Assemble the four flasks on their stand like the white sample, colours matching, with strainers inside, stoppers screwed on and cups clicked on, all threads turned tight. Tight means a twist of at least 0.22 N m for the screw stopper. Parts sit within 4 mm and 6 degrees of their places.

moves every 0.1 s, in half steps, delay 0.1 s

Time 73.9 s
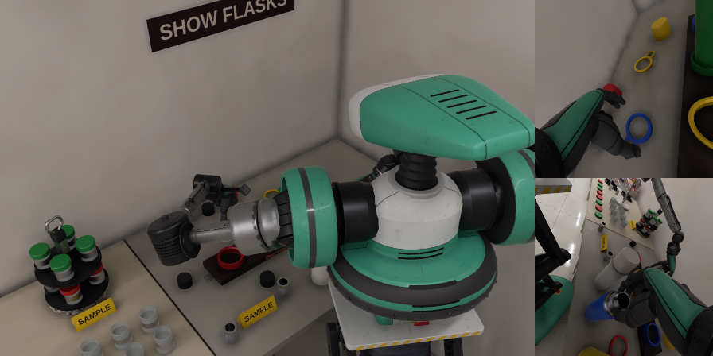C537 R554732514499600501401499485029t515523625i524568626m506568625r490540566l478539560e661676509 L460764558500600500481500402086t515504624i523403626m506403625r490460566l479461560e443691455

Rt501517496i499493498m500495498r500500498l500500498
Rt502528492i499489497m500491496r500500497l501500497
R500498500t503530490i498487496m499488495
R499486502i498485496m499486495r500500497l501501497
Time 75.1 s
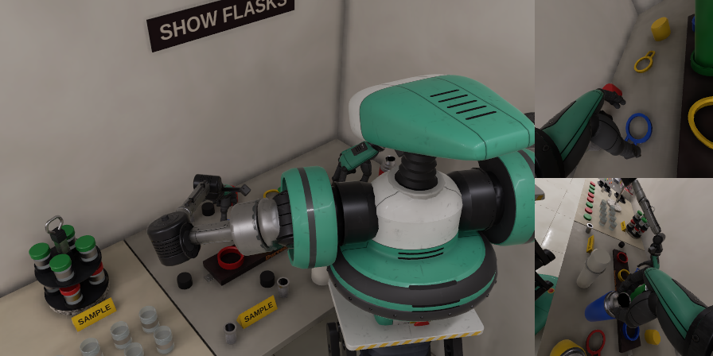C537 R549715534499600500401499485026t515526624i524566625m506567625r490541558l479541553e651669516 L460764558500600500481500402086t515504624i523403626m506403625r490460566l479461560e443691455

R470492608
R470502610
R470506608r500501499e421500524
R475508599e424494519
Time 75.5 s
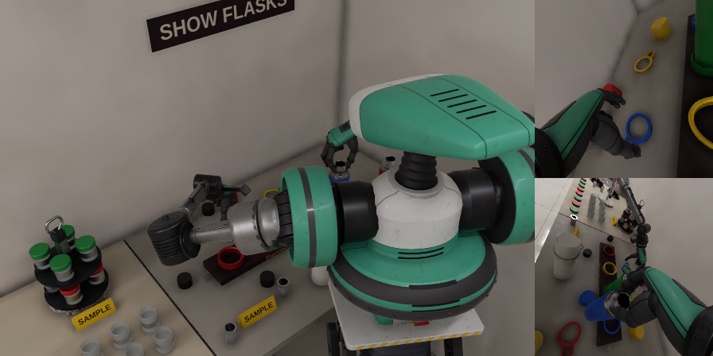C537 R544713554499600500401499485026t515526624i524566625m506567625r490542556l478542551e640671520 L460764558500600500481500402086t515504624i523403626m506403625r490460566l479461560e443691455

R479510585502500499500
R485514564
R488516542
R496510522
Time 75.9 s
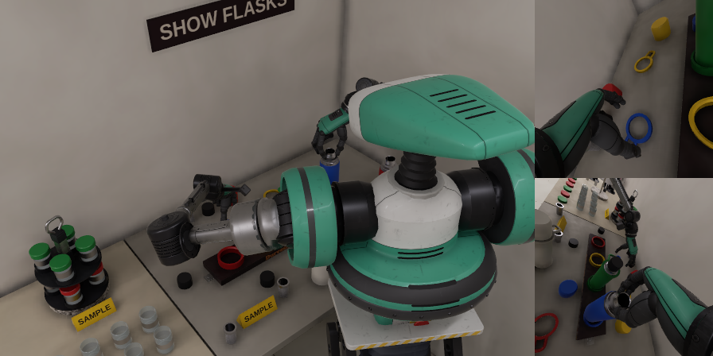C537 R539716572500600499401500484026t515526624i524566625m506567625r490542556l478542551e624670523 L460764558500600500481500402086t515504624i523403626m506403625r490460566l479461560e443691455

hold
R502498501
hold
hold
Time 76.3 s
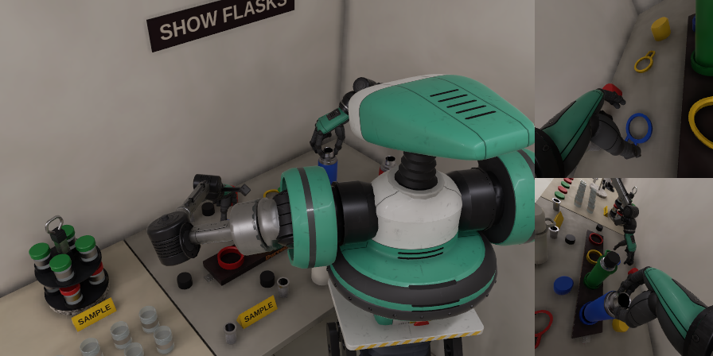C537 R539717575500600500401500484026t515526624i524566625m506567625r490543556l478542551e621671523 L460764558500600500481500402086t515504624i523403626m506403625r490460566l479461560e443691455

R501502498502500501500
R501506498
R502514499501500502500
R502520499501500502500
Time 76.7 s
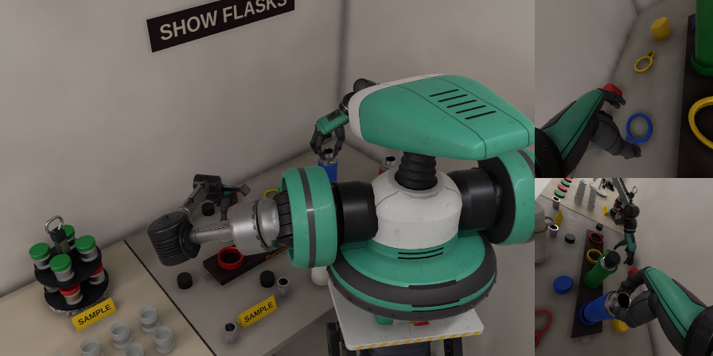C537 R539718575500600501401500485026t515526624i524566625m506567625r490543556l478542551e622672523 L460764558500600500481500402086t515504624i523403626m506403625r490460566l479461560e443691455

R502526499
R501528498
R501526498
R501522498
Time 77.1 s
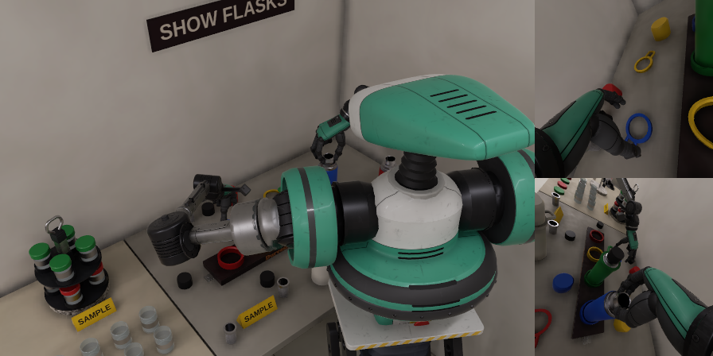C537 R539723575499600502401499485026t515526624i524566625m506567625r490543556l478542551e623674523 L460764558500600500481500402086t515504624i523403626m506403625r490460566l479461560e443691455

R500514500
R500506500
hold
hold
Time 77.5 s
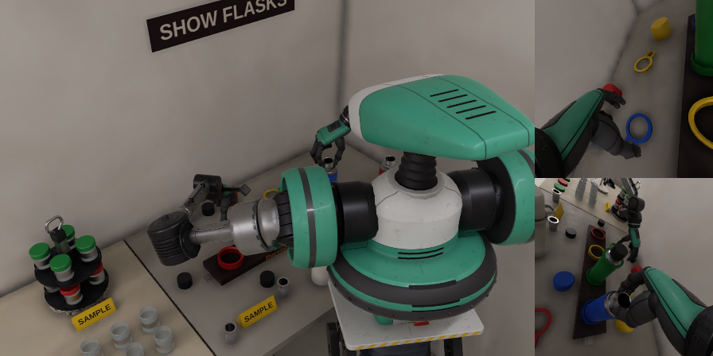C537 R539727575499600502401499484026t515526624i524566625m506567625r490543556l478542551e622676523 L460764558500600500481500402086t515504624i523403626m506403625r490460566l479461560e443691455

R500502500t501515496i499493498m500493497 L500506500
Rt501500500i500500501m500499500 L500514500t500498500i500502500m500502500
Rt500499500i500501500m500501500 L501526498502500501500t500495501i500501500
Rt500499500i500502500m500502500 L500532500t500499500i500501500
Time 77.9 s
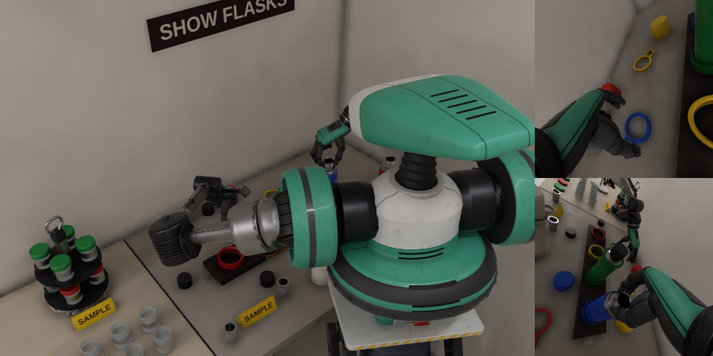C537 R539727575499600502401499485029t515524625i524567626m506568625r490543556l478542551e622676523 L460767558500600500480500402083t515502624i523404626m506404625r490460566l479461560e443692455

Rt500499500m500502500 L500538500502500501500
Rt500498500i500503500m500503500 L500538500e508512508
Rt500492500i500508500m500509500r500500503l500499503 L501534498e507508506
Rt500488500i500513500m500517500r500499504 L502524501t500497500i500502500m500503500
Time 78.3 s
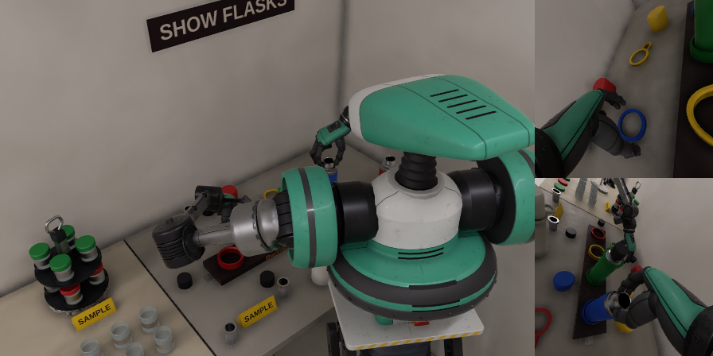C537 R539727575499600502401499484033t515522625i524570626m506571625r490542556l478542551e622676523 L460774557500600501480501402083t515502624i523404626m506404625r490460566l479461560e445694456

Rt500489500i500512500m500512500r500498507l501498506 L500516500i500501500m500501500
Rm501506500 L498508499t500492501i500503500m500503500r500500498l500500499
Rm501500500r500500504l500500503 L499508498t500487501i500505500m500506500r500500497l501500497
Rr500500502l500500502 Lt500486501
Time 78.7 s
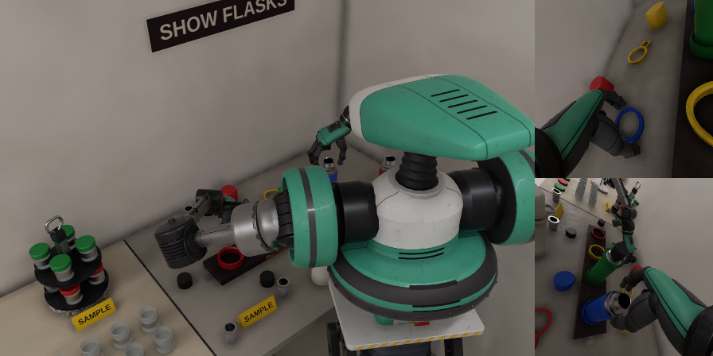C537 R539727574499600502401499485058t515510625i524583626m506584625r490541563l479539557e622676523 L460776558500600501480501402080t515501624i523407626m506406625r490460565l479461559e446695457

Rr500500502l500500502 Li500504501m500506500r500500497l501499497
Lt500491500i500502500m500502500r500500497l501500497
Rr500500502 Lt500495500m500499500
Rt500501500 Lt500498500i500499499m500498500r500500497l500500498
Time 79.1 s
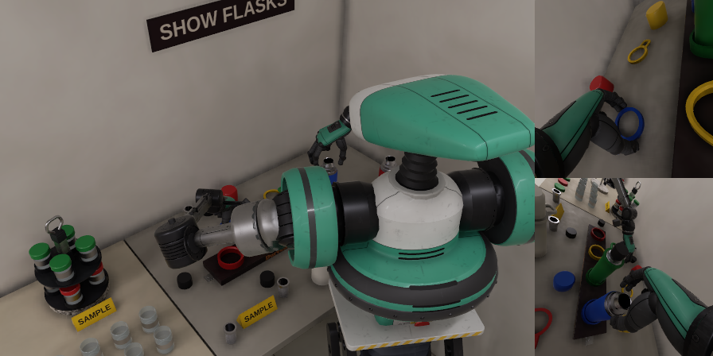C537 R539727574499600502401499484058t515510625i524583626m507584625r490541566l478539559e622676523 L460776558500600500481500402069t515495625i523412626m506412625r490460561l480461555e446695457

Lt500500501i500498500m500497500r500499499
Lt500501500l499499500
Li500498500m500498500r499499502l500500502
R498500501 Lt500504499i500498500m500498500r500500504l500500504
Lm500497500r500500504
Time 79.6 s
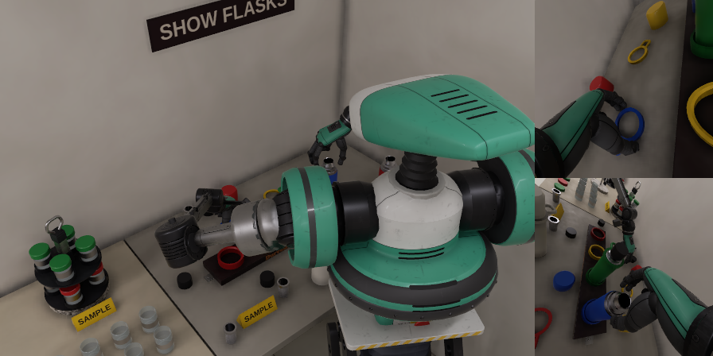C537 R539727574499600502401499485058t515510625i524583626m507584625r490541566l478539559e622676523 L460776558500600500481500402072t515496625i523409626m506409625r490459560l478460554e446695457

Lt500504500r500499503l500500503
R499500502 L499506496t500504500r500500502
L499504496t500504500m500498501r500500502
L499502498t500496500i500504500m500505501l501501501
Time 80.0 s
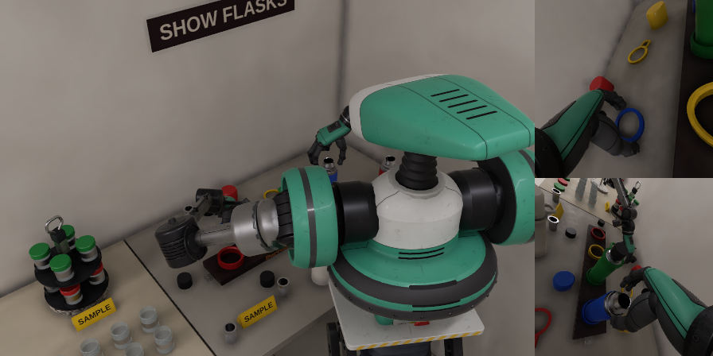C537 R539727575499600502401499485058t515510625i524583626m507584625r490541566l478539559e622676523 L460776558500600501481501402077t515499624i523408626m506407625r490459565l478460558e446695457

Lr500501501
Lm500505500
Lt500495500i500504500m500505500
Lt500495500m500505500
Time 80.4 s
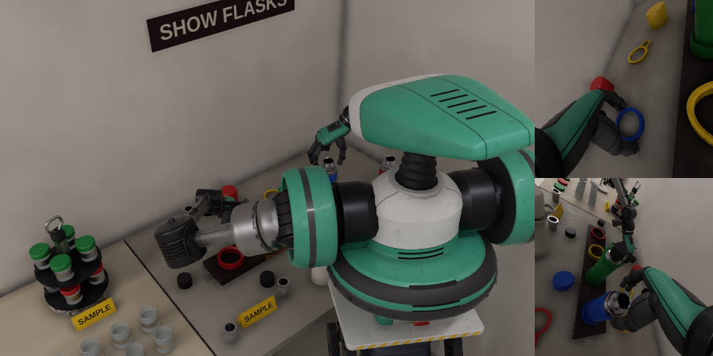C537 R539727575499600502401499484058t515510625i524583626m507584625r490541566l478539559e622676523 L460776558500600501480501402071t515497624i523411626m506410626r490460566l479461560e446695457

Li500504500m500505500
Lt500495500i500504500m500505500
Lt500495500i500504500m500505500
Lt500499500i500499500m500505500
Lt500498500i500500499m500501500
Lt500493500i500502499m500502499r500500499l500500499
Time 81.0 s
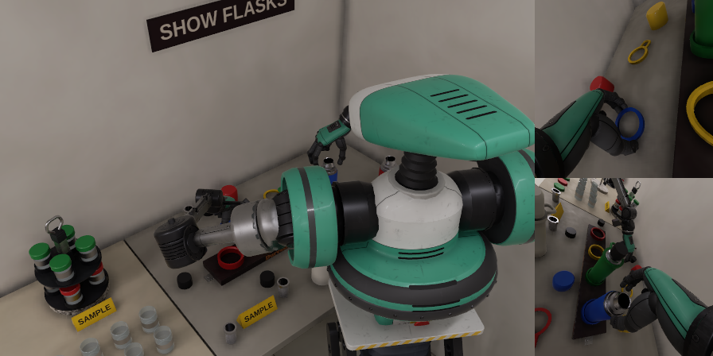C537 R539727575499600502401499485058t515510625i524583626m507584625r490541566l478539559e622676523 L460776558500600501480501402063t515495624i523415625m506417625r490460566l479461559e446695457

Lt500488500i500505500m500504499r500500497l500500498
L501502498t501486500i500505500m500505499l501500497
Lr500500497
Lt501486499i499506500m500506499r500500497l501499497
Lr500500497
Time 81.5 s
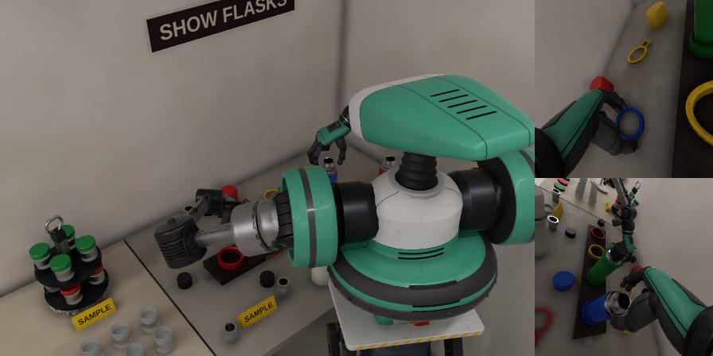C537 R539727575499600502401499484058t515510625i524583626m507584625r490541566l478539559e622676523 L460776557500600501480501402061t515493624i524416625m506417625r490460563l480461557e446695457

Lr500500497l500500498
Lt501487500r500500497l500500498
hold
R501492498 L500496500
R502476499 L502484501i500506500r499499498l500499498
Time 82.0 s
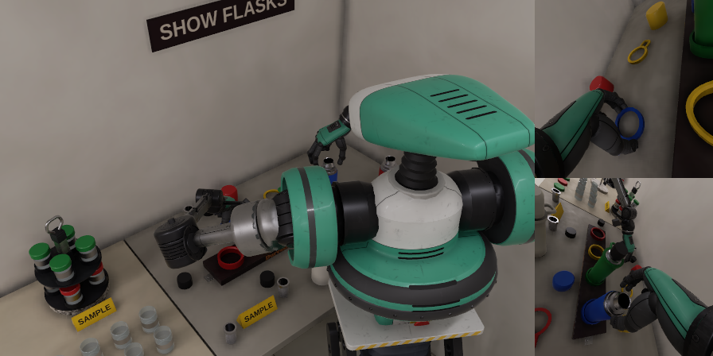C537 R539727575499600502401499484058t515510625i524583626m507584625r490541566l478539559e622676523 L461776558500600501480501402061t515492624i523416625m506417625r491460559l479460553e445695457

R508462494500502500500 L508466502
R515452483500504500500 L518446503
R527454468500508500500e559476495 L532430505r500499499l500499499
R544464452500510500500e582478489 L547416509
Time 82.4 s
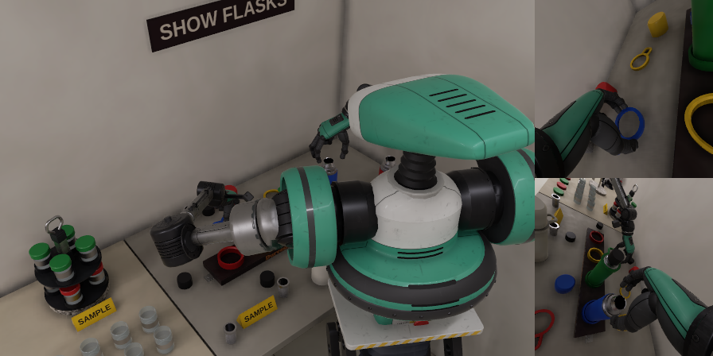C537 R542718571499600502401499488058t515510625i524583626m507584625r490541566l478539559e629672522 L464766558500600501480501402061t515492625i524416625m506417625r490459557l479459551e444692455

R561476436498514499500t500502500i500499500m500499500e601482478 L559412512
R573484424498516499500t500507500i500497500m500496500r500500498l501500499 L565410514r500498499l500499500
R576488419498518499500t500502500i500499500m500499500r500499500l501500500 L567410514
R577496415498520499500t500499500 L567410512
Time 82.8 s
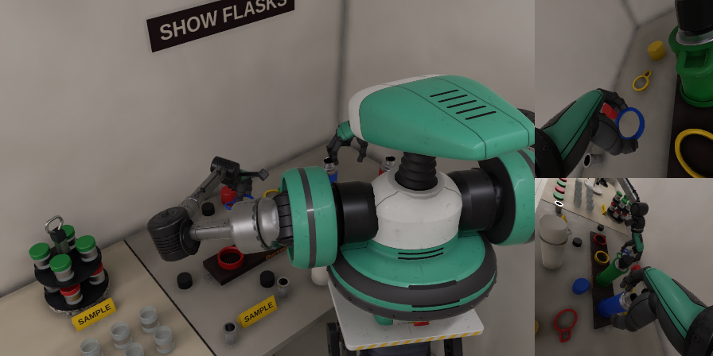C537 R554714559499600502400499497052t515514625i524582626m507582625r490541565l479539559e646670518 L475750561500600501481501402061t515492625i524416625m506417625r490458556l478458551e443689457

R577504415498520499500r500500501 L565410512
R577512415496518499500l500500501 L565408514
R573520423496518499500 L567410514e515490545
R564524433498516499500 L569412515498500499500e519488551
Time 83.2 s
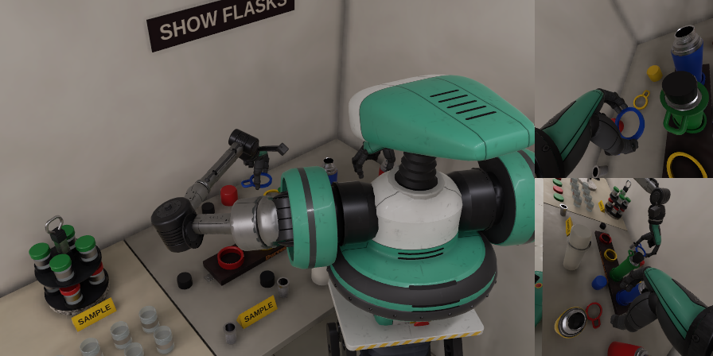C537 R569716541499600502401499511055t515512625i524582626m507582625r490540566l479539559e667669505 L489731564500600501481501402061t515492625i524416625m506417625r490457556l478458551e444688463

R550526445498512499500 L571422515
R536524460499508498500 L572436516
R521518477 L580460518
R509508490498502499500 L594478521
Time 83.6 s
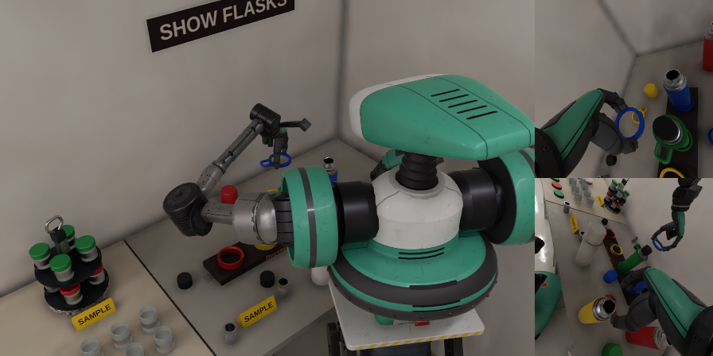C537 R579721531500600501402500519055t515512625i524582626m507582625r490540566l479539560e678669493 L504716567500600500481500402061t515492625i524416625m506417625r490457556l478458551e449687474

L603494524
R499500502500500500500 L608502523
L602510522500500500500
L591520517
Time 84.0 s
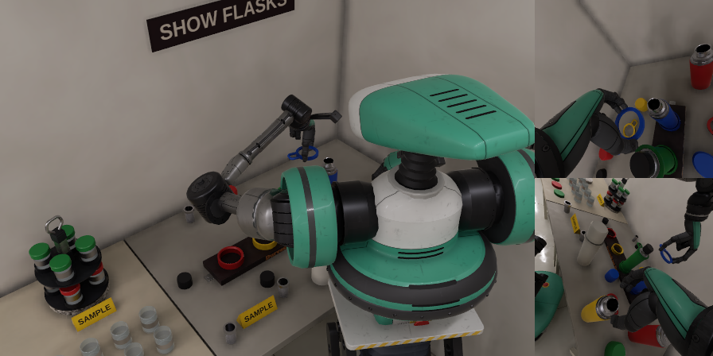C537 R579721530500600501402500520055t515512625i524582626m507582625r490540566l479539560e679669491 L525715572500600500480500402061t515492625i524416625m506417625r490457556l478458551e461689487

L569526513e543506531
L547528509
L526520505
L510512501
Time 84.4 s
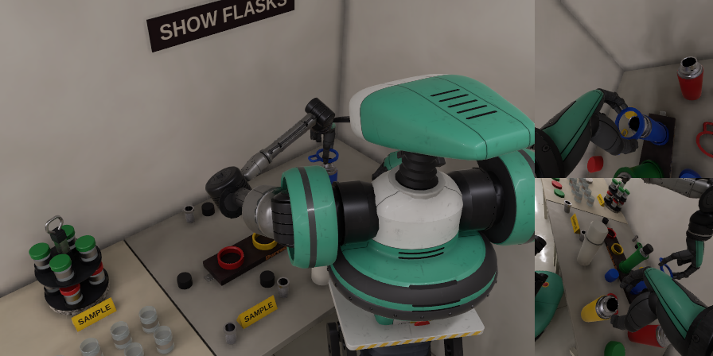C537 R580721530500600501402500520055t515512625i524582626m507582625r490540566l479539560e679669491 L539720574500600500480500402061t515492625i524416625m506417625r490457556l478458551e471691494

L502502501
hold
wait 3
R502500499
hold
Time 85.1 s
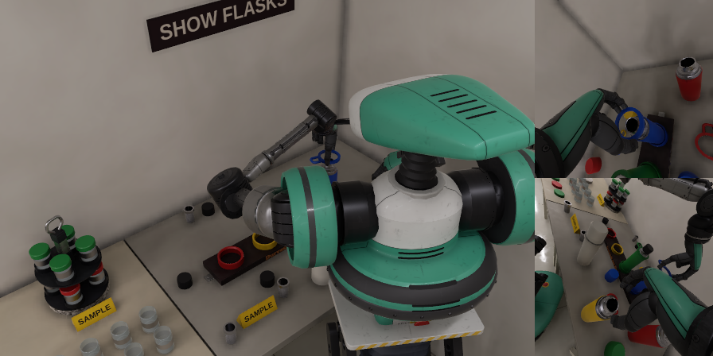C537 R580721530500600501402500520055t515512625i524582626m507582625r490540566l479539560e679669491 L539721574500600500480500402061t515492625i524416625m506417625r490457556l478458551e472691494

R501498498
hold
hold
L498504501499500498500
L498510501
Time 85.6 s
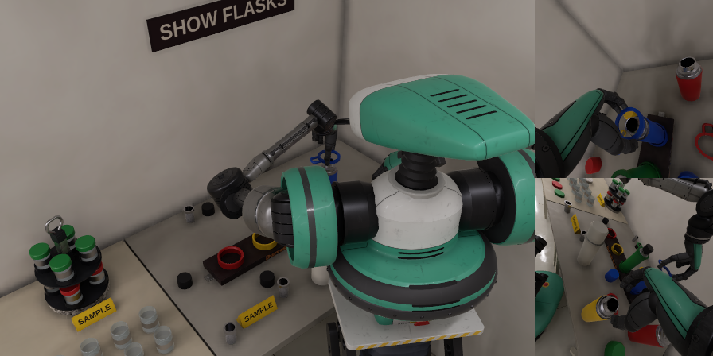C537 R580721530500600501402500520055t515512625i524582626m507582625r490540566l479539560e679669491 L539721574500600500480500402061t515492625i524416625m506417625r490457556l478458551e472691494

L498520501499500498500
L499526502499500498500
L500534500499500498500
L500540500
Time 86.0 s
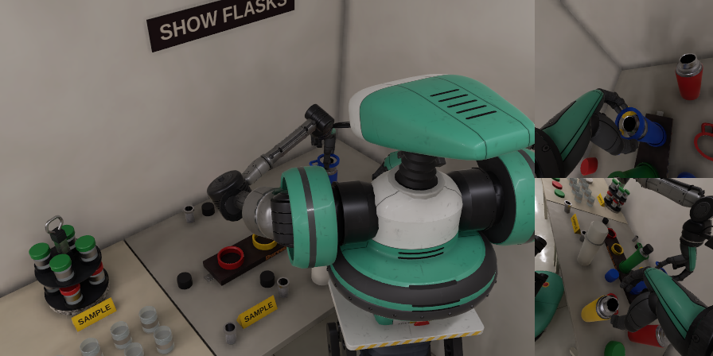C537 R580721530500600501402500520055t515512625i524582626m507582625r490540566l479539560e679669491 L539725575502600499480499402061t515492625i524416625m506417625r490457556l478458551e472693493

L498536499
R501500498 L500528500
L501520498
L500512500
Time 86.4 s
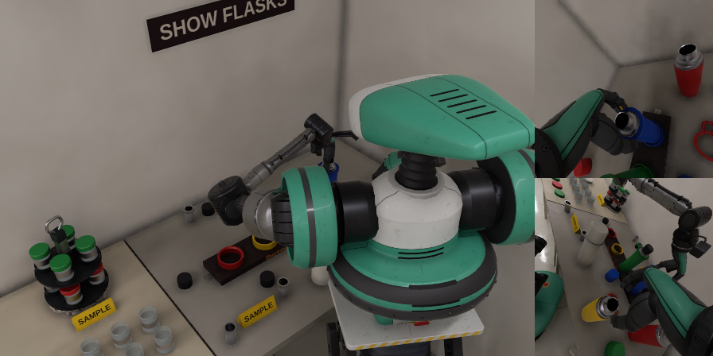C537 R580721530500600501402500520055t515512625i524582626m507582625r490540566l479539560e679669491 L539733574503600499480499402061t515492625i524416625m506417625r490457556l478458551e472696492

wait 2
Li499506499m501505500
R499500502
R499502502 Lt500490500i499504500m500504500
R499510502 Lt500497500i500501500m500501500
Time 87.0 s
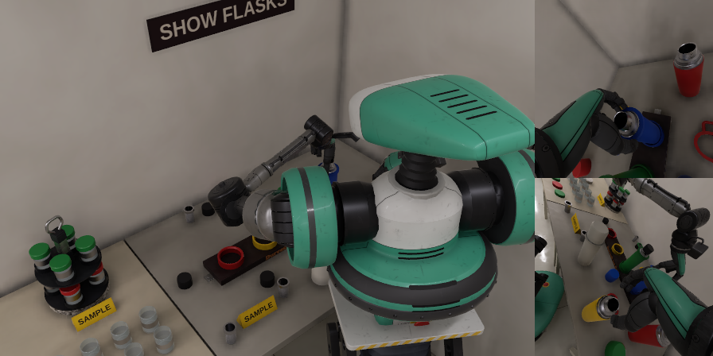C537 R580721530500600501402500520055t515512625i524582626m507582625r490540566l479539560e679669491 L539733574503600499480500402061t515493625i524417625m507417625r490457556l478458551e472696492

R499520502t500503500i500497500m500497500 Lt500501500i500500501m499500500
R499532502t500504500i500498500m500498500r500500499 Lt500501500i500499500m500499500
R499542502498500501500t501511499i500495500m500495499r500500497l500500498 Lt500502500i500498500m500498500
R499540502t500503500i500496500m500496500r500500499l500499500e497506503 Lt500502500i500497500m500497500
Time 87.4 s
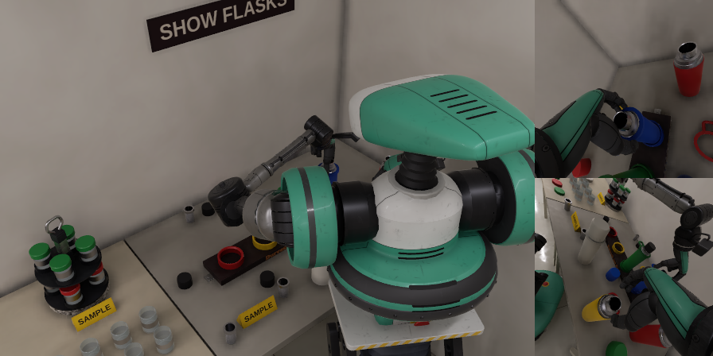C537 R580725530500600501402500520051t515514625i524580626m507581625r490540566l479539560e679670491 L539733574503600499480499402064t515494624i524415626m506416625r490457556l478458551e472696492

R500532500t500504500i500495500m500495500r500500501 Lt500505500i500493500m500493500r500501501l500501501
R500520500t499503500i500495500m500496500l500500501 Lt500510500i500489500m500488500r500501502l500500503
R501512498i500494500m500495500 L501500498t500507500r500502506l500501504
R500504500t500504500i500494500m500495500 Lr500501504l501502506
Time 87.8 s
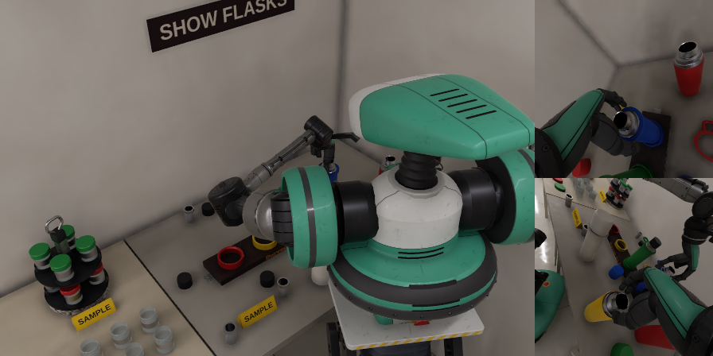C537 R580732531500600500402500520040t515520624i524575626m507575625r490540566l479539560e678671492 L539733574503600499480499402077t515500625i524408626m506409625r490458557l478458552e472696491

Rt500504500i500494500m500495500
Rt500504500i500494500m500495500 Lr500500502l500501502
Rt500501500i500494500m500495500 Ll500500502
Rt500503499i500498499m500499499 L500496500r500500502
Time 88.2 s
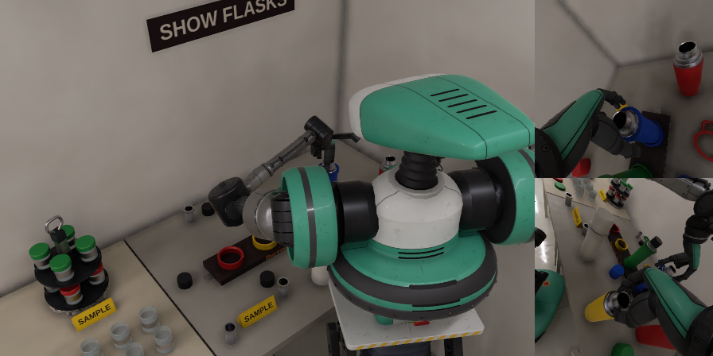C537 R580733531500600500402500520030t515523625i524568626m507570625r490540566l478539560e678672492 L539733574503600499480499402085t515504625i524403625m506403625r490459561l478460557e472696491

Rt501515497i499494498m499495498r500500498l501500498 L500484500r500500502
Rt502526492i498490496m499491496r500500497 L500468500r500500502
Rt503530490i498487496m499487495l501500497 L496450499500498500500r500500502l501501501
Rt503528491r500500497 L490438499500496500500r500500502
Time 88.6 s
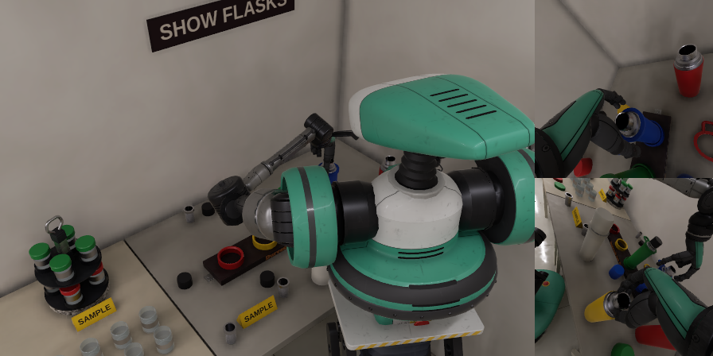C537 R580733531499600500402499520028t515524624i524566625m506569625r490540565l479539558e678672492 L539730574503600499480499402085t515504625i524403625m506403625r490459564l478460559e472695492

Ri498485496m500485495r500500497l501500497 L480444499500490500500
Rm500485494r500500497 L466458497500484500500t500498500i500503500m500503500
Rr500500497l500500498 L447472496500476500500t500492500i500508500m500509500
R500498500r500500497l500500498 L433478496500470500500t500489500i500512500m500512500e469486485
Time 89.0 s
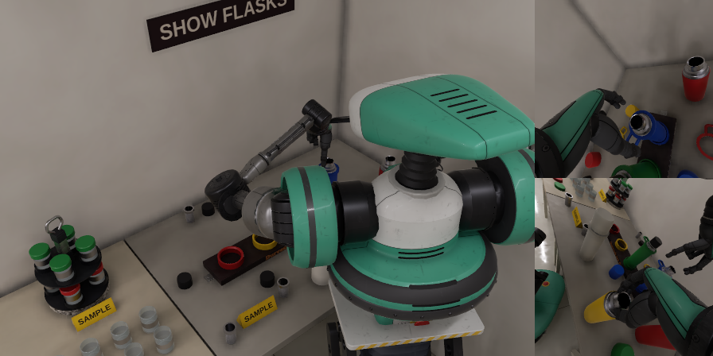C537 R580733531499600500402499520027t514525624i524566626m506570625r490540561l480539555e678672492 L533719574503600499489500401083t515502625i524405625m506405625r490459566l479461560e469691492

R498488499 L422484495499466502500t500489500i500512500m500512500
R492474500t504527491r500501498l500501498 L417484494499464502500t500491500i500505500m500505500
R479458501 L415488493500462500500t500497500i500504500m500504500
R465446501 L415494493500462500500t500497500
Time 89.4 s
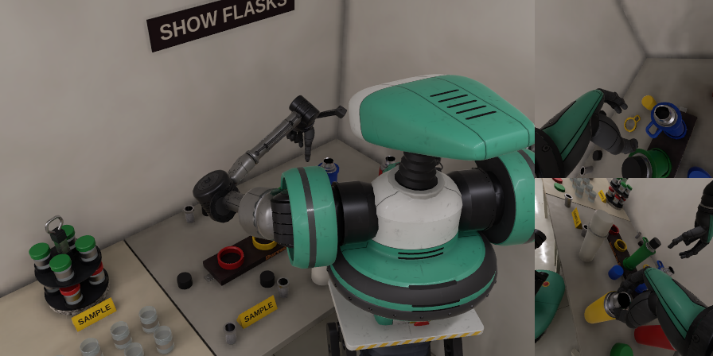C537 R579729531499600500402500520027t514525624i524566626m506570625r491540558l479540553e678671493 L517715573503600500514500401058t515490625i524417625m506417625r490459566l479461560e462689487

R441436503r499501499l500501499 L414506495499462502500l500500499
R422436506e448480562 L414518495498460501500t500492499i500505499m500505499r500500498l500500498
R409436506 L414530495498460501500t500499500i500501500m500501500r500501500l500499500
R407436506r500501499l500501499 L414538495499462502500i500499500m500499500r500500501l500500501e478500473
